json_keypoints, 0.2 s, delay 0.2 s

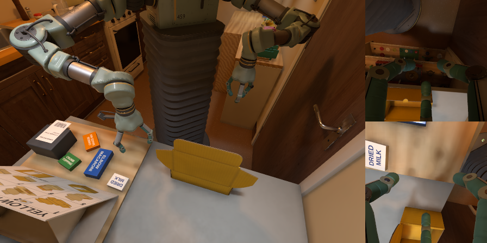R 382 -365 128, 0 0 -100, -50 87 0, 96, tips 0 -56 147, 48 28 147, -49 28 147. L 374 111 183, 0 0 -100, 14 99 0, 41, tips 0 29 146, 24 -14 147, -25 -15 147. Base. Camera 819 -387 649, -62 32 -72, 43 90 3
{"right": {"points": [382.0, -364.8, 247.9, 411.0, -415.0, 127.8, 352.6, -314.3, 128.0], "thumb": [0.0, -56.3, 146.6], "index": [48.3, 28.0, 146.8], "middle": [-49.0, 28.0, 147.1]}, "left": {"points": [374.1, 111.1, 302.6, 378.7, 141.5, 182.7, 369.8, 80.8, 182.6], "thumb": [0.0, 28.6, 146.4], "index": [24.5, -14.3, 146.8], "middle": [-25.3, -14.6, 146.8]}, "base": [0.0, 0.0, 0.000]}

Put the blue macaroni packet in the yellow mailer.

{"right": {"points": [352.9, -482.5, 231.7, 377.0, -536.9, 111.8, 329.4, -428.2, 111.7], "thumb": [0.0, -57.2, 146.6], "index": [49.2, 28.8, 146.8], "middle": [-50.1, 28.7, 147.0]}, "left": {"points": [374.0, 111.5, 302.6, 378.7, 142.0, 182.5, 369.8, 80.8, 182.6], "thumb": [0.0, 28.9, 146.4], "index": [24.7, -14.3, 146.8], "middle": [-25.8, -14.8, 146.7]}}
